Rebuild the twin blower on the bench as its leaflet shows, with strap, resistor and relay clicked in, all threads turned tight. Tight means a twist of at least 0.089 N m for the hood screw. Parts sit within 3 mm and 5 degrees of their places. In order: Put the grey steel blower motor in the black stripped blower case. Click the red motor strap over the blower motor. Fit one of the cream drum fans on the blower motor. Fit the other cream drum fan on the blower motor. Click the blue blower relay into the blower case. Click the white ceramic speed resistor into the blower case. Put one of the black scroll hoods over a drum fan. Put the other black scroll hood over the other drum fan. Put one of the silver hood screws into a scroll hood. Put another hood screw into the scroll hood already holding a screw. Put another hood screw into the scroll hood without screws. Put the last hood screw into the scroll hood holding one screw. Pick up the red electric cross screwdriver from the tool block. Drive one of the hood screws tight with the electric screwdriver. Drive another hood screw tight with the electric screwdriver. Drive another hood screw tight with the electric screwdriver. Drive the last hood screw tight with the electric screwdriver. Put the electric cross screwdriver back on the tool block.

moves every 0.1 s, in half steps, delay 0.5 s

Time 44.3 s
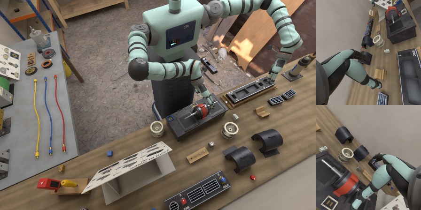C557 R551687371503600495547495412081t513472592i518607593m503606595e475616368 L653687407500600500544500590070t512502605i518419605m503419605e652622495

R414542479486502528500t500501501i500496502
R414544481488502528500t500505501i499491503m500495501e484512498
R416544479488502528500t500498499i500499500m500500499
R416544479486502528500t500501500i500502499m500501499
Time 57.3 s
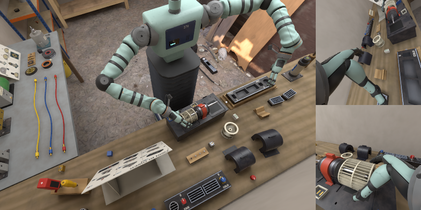C557 R528710358564571530547495412081t512484600i518595601m503596602e425649383 L653687407500600500544500590081t513531590i518390590m503389591e652622495

R434468462490510530500e498406502 L423540423498486500500t500496502i500505503m500503502
R434470462490510532500e504410504 L421540423498486498500t500495502e492510454
R434472462490510532500 L421540423498484498500t500499500i500506502m500504501e479522410
R434474464490510532500 L423542423500484500500t500505497i500501500m500501500e471530404
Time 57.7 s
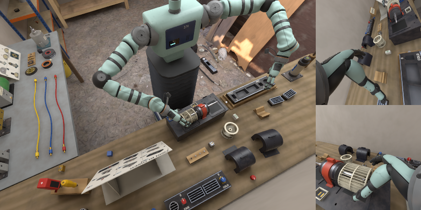C557 R525704357563573528546494411081t512484600i518595601m503596602e423641383 L648690401500600500540500592081t512523596i518399597m503400599e652624490

R436472462490510532500 L423538421500486500500t500499501e463534408
R436472460490510532500 L423540421498486500500t500492503i500504502m500502501e453538408
R436474462490510534500 L423540423498484498500t500481505i499512503m500506501
R438474462490512532500 L425538425498484498500t501473504i499518504m500510502
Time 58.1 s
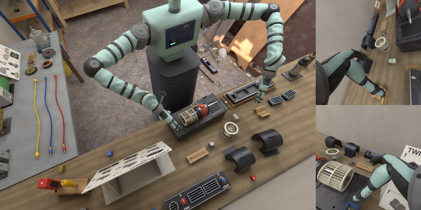C557 R511697348548586519540498408081t512484600i518595601m503596602e422621383 L632699384500600500530500595081t513516600i518406602m503406603e650629473

R438474462490512532500 L429538429498486500500t500505499i500494498m500497500
R446476468492508528500 L442532440498488500500
R460482476494506522500 L458522458498490498500
R476488486496504514500 L476512476
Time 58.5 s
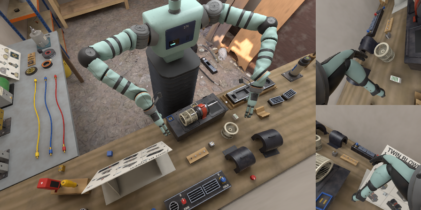C557 R494692339525596508532500405081t512484600i518595601m503596602e420609388 L613710364499600501518499598081t512513602i518410603m503408603e639639448

R492492498 L492502492
Lt500501499
hold
hold
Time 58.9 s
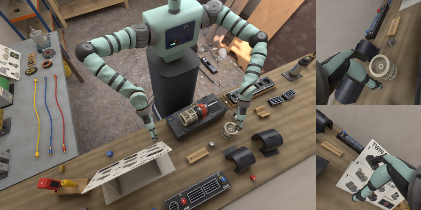C557 R481688331505600502525500403081t512484600i518595601m503596602e419606390 L598718350500600501509499600081t512510603i518409603m503408604e626646435

hold
hold
hold
hold
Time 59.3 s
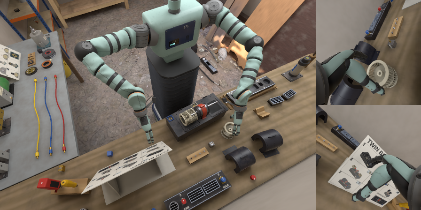C557 R479687329500600500524500403081t512484600i518595601m503596602e419606390 L596720348500600501507499600081t512514601i518407602m503407604e624647434

R504494504
hold
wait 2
L500510502498500502500
L500524500
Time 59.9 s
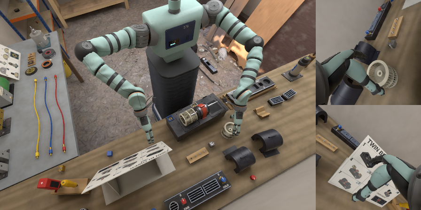C557 R479687329500600500524500403081t512484600i518595601m503596602e419606390 L596720348500600501507499600081t512514601i518407602m503407604e624647434

L500530500
L500530502
L500528504
L500522504
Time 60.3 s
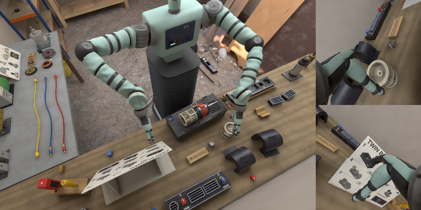C557 R479686329500600500524500403081t512484600i518595601m503596602e420606390 L596720348500600500507500600081t512514601i518407602m503407604e624648434

L500512504
hold
hold
hold
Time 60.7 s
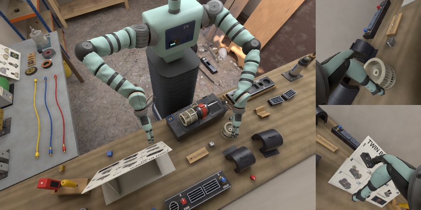C557 R479687329500600500524500403081t512484600i518595601m503596602e420606390 L596727347499600500507500600081t512514601i518407602m503407604e621653434

Lt500496503i500506503m500506502
hold
Lt500495502m500506501
Lt500495502i500504501m500505500
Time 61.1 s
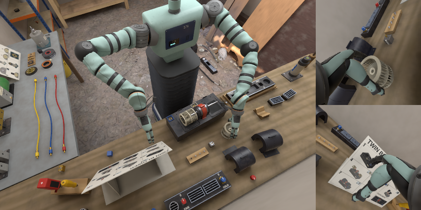C557 R479686330500600500524500403081t512484600i518595601m503596602e420606390 L596730347499600500507500600081t512514601i518407602m503407604e621654434

Li500504501m500504500
Lt500502499i500501500m500505500
Lm500505500
Lm500505500
Lm500505500
Lt500501500m500505500
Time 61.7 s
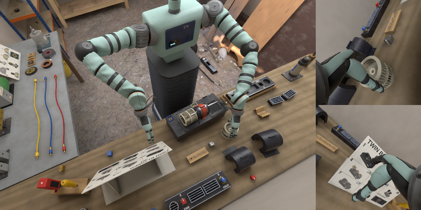C557 R479686329500600500524500403081t512484600i518595601m503596602e420606390 L596730347499600500507500600081t512510603i518413605m503414605e621654434

Lm500501500
Lt500490503i500508502m500502500
Lt501478504i500515503m500506500
Lt501470503i499520502m500510499
